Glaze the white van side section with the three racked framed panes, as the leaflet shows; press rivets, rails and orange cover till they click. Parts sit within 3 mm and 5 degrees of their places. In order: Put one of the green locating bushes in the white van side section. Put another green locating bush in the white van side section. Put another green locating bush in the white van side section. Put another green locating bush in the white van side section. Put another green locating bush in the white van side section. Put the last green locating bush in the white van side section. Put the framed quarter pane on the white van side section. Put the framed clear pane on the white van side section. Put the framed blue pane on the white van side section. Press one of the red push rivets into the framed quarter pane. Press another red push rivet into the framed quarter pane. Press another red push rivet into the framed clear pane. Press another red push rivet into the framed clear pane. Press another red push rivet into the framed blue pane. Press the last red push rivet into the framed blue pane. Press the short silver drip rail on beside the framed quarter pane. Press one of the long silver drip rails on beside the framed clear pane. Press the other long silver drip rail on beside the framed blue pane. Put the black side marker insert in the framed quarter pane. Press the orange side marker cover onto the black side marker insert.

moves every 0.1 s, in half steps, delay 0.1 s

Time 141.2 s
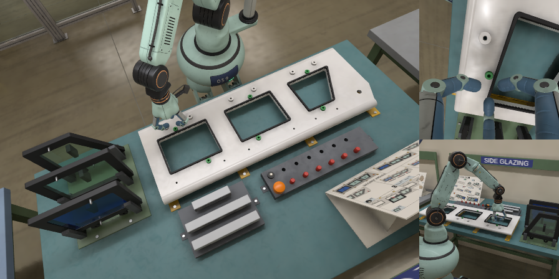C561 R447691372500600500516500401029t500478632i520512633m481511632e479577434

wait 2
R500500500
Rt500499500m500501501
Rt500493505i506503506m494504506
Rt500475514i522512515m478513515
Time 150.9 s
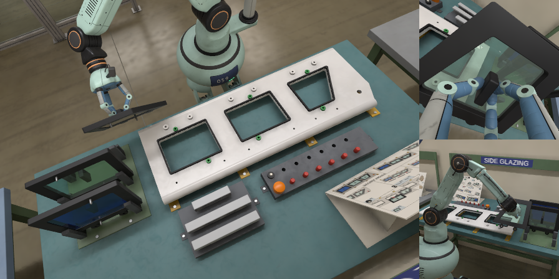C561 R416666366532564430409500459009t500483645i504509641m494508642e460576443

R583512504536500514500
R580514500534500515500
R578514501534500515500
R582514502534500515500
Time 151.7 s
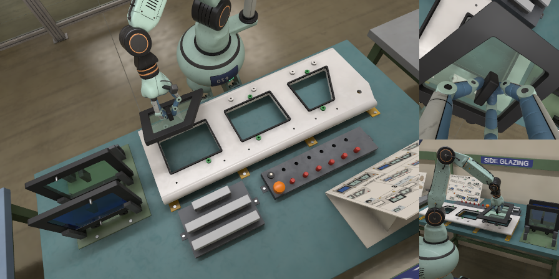C561 R454675369513595471409500459009t500483645i504509641m494508642e486570450

R605512521520500506500
R604510524515500505500
R605508528511500504500
R605506530509500502500
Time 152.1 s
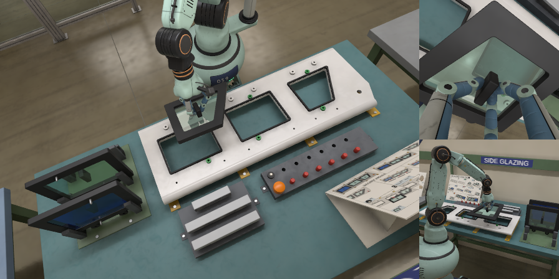C561 R476678374507598482409499459009t500483645i504509641m494508642e491568456

R605506532508500500500
R603506530506500501500
R603506530506500501500
R604506532508500500500
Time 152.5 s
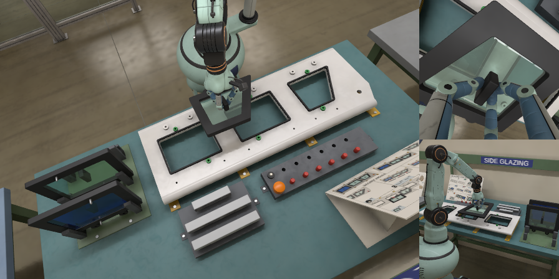C561 R499680381505599487409499459009t500483645i504509641m494508642e493568461

R605506532508500500500
R605506530508500500500
R605506530508500500500
R605506532506500501500
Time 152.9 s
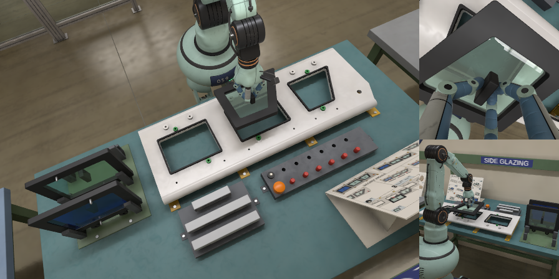C561 R521682388502600492409499459009t500483645i504509641m494508642e494568458

R603506530506500501500
R605508530508500500500
R605508530508502500500
R603508530508500500500
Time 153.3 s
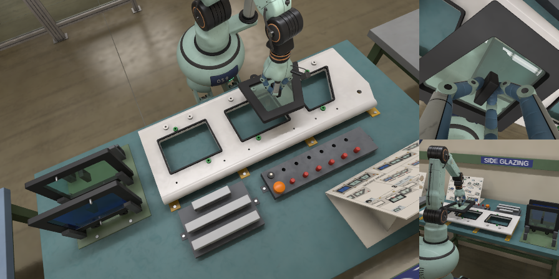C561 R544684394500600496409498459009t500483645i504509641m494508642e500570452

R597508530508500498500
R593510530506500499500
R585514530504498499500
R574516528504498499500
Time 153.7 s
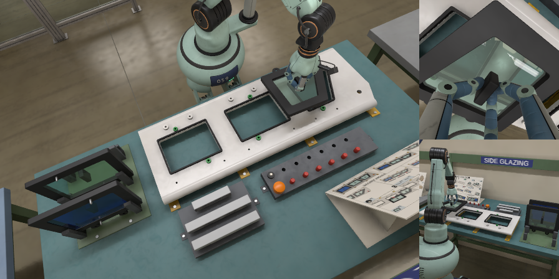C561 R564686401499600499409499458009t500483645i504509641m494508642e509574447

R565518526504498499500
R557516524
R548514520502498498500
R532508515
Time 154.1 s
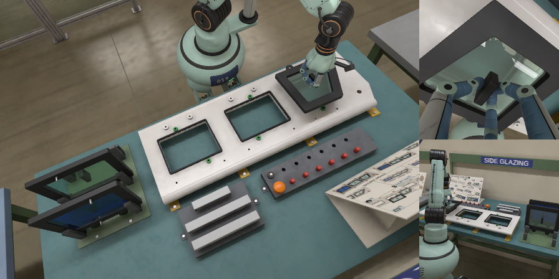C561 R577690406499600500410499456009t500483645i504509641m494508642e517577445

R514502507
hold
hold
hold
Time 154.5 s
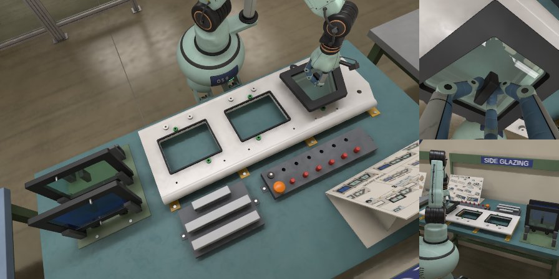C561 R579691407500600500410500456009t500483645i504509641m494508642e519578445

hold
R500500498502498502500
R500504498504498501500
R502508498506500501500
R502508500506500501500
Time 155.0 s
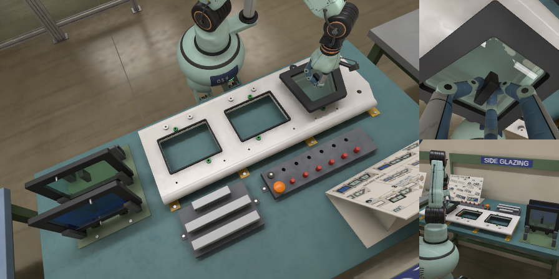C561 R579692407499600502410500456009t500483645i504509641m494508642e520579443

R502508500506500501500
R502508500506500501500
R500508500
R498508500
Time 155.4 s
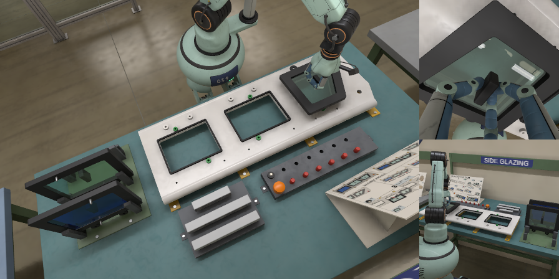C561 R579695407498600506410501456009t500483645i504509641m494508642e522581441

R498508500
R500508500
R500508500
R500508500
